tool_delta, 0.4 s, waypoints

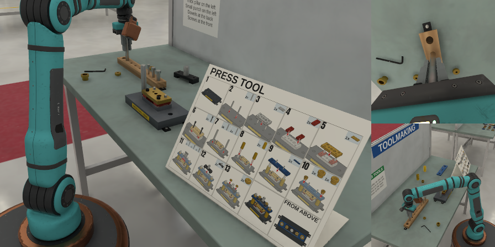R -265 459 1577, 1 100 0, 83 0 56, 17. Base. Camera 1418, 1 48 88, 100 -3 0

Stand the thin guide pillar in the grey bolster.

R487497462501501499491 B500500500
